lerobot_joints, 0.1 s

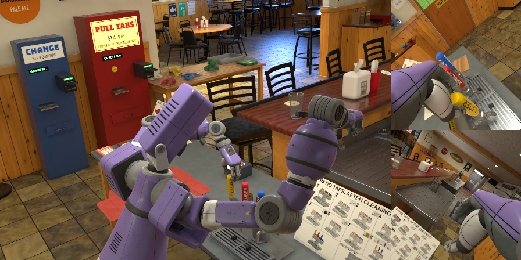R joints 153 72 -75 76 93 -89 0, 451 -453 658, 35 7 -93, 92 12 36, 47, tips 15 16 125, 24 77 125, 6 77 125, -10 40 66. L joints 122 48 -101 98 126 -62 -52, 461 101 306, 1 1 -100, 7 100 1, 22, tips 16 -25 124, 24 -62 125, 6 -61 125, -10 -41 59. Torso joints 480. Base. Camera -504 -1070 1143, 52 77 -37, 80 -59 -8
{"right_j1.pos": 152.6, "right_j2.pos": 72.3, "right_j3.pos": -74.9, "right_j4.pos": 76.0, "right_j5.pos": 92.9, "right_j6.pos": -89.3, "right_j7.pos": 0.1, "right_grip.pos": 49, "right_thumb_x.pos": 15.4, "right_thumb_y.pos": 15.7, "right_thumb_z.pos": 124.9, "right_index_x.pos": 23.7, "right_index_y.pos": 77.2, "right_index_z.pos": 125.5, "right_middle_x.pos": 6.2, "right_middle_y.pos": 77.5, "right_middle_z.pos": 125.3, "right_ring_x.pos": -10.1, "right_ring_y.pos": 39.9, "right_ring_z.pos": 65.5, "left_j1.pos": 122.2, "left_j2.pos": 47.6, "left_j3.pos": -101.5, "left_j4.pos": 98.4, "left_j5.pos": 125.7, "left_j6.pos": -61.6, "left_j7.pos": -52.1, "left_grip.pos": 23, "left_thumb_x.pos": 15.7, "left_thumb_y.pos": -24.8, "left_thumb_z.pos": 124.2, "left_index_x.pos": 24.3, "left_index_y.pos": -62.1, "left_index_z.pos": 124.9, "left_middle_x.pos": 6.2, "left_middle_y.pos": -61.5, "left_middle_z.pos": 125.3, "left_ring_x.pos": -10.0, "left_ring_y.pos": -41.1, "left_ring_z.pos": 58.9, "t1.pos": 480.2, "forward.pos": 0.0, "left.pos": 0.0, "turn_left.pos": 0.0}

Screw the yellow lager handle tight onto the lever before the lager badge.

{"right_j1.pos": 152.4, "right_j2.pos": 72.4, "right_j3.pos": -75.0, "right_j4.pos": 76.2, "right_j5.pos": 92.9, "right_j6.pos": -89.2, "right_j7.pos": 0.1, "right_grip.pos": 49, "right_thumb_x.pos": 15.7, "right_thumb_y.pos": 15.3, "right_thumb_z.pos": 124.9, "right_index_x.pos": 23.7, "right_index_y.pos": 77.3, "right_index_z.pos": 125.5, "right_middle_x.pos": 6.2, "right_middle_y.pos": 78.0, "right_middle_z.pos": 125.2, "right_ring_x.pos": -10.1, "right_ring_y.pos": 39.9, "right_ring_z.pos": 65.6, "left_j1.pos": 118.3, "left_j2.pos": 39.4, "left_j3.pos": -97.8, "left_j4.pos": 85.8, "left_j5.pos": 132.4, "left_j6.pos": -79.7, "left_j7.pos": -79.4, "left_grip.pos": 7, "left_thumb_x.pos": 17.3, "left_thumb_y.pos": -48.8, "left_thumb_z.pos": 116.6, "left_index_x.pos": 21.7, "left_index_y.pos": -50.3, "left_index_z.pos": 120.8, "left_middle_x.pos": 6.0, "left_middle_y.pos": -48.9, "left_middle_z.pos": 119.0, "left_ring_x.pos": -9.9, "left_ring_y.pos": -41.5, "left_ring_z.pos": 58.0, "t1.pos": 480.8, "forward.pos": 0.0, "left.pos": 0.0, "turn_left.pos": 0.0}
